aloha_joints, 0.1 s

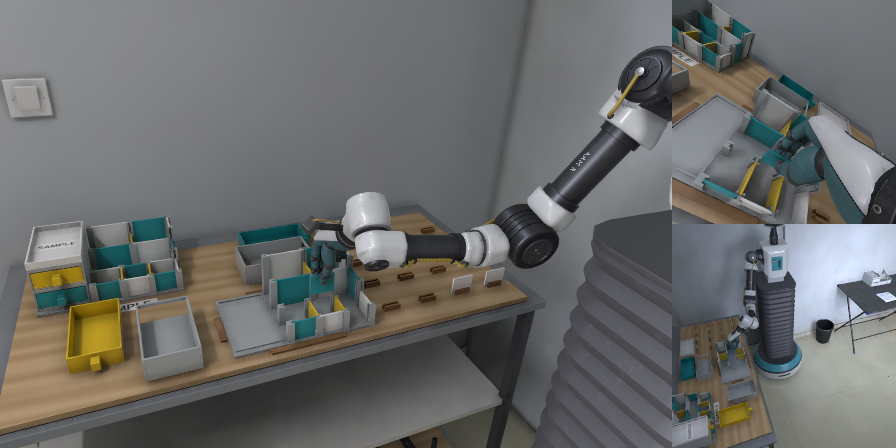R joints 21 13 77 -27 -87 85, 496 -437 122, 13 -3 -99, 5 -100 4, 0, tips 15 39 124, 24 54 125, 6 53 126, -10 43 56, -22 41 51. Torso joints 438. Base. Camera 797 409 692, -32 -84 -44, -94 35 3
[0.368, 0.223, 1.337, -0.464, -1.510, 1.488, 0.00, 0.015, 0.039, 0.124, 0.024, 0.054, 0.125, 0.006, 0.053, 0.126, -0.010, 0.043, 0.056, -0.022, 0.041, 0.051, 0.438, 0.000, 0.000, 0.000]

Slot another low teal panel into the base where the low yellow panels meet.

[0.365, 0.221, 1.326, -0.466, -1.495, 1.498, 0.00, 0.016, 0.053, 0.119, 0.023, 0.048, 0.123, 0.005, 0.046, 0.122, -0.010, 0.043, 0.056, -0.021, 0.040, 0.052, 0.438, 0.000, 0.000, 0.000]
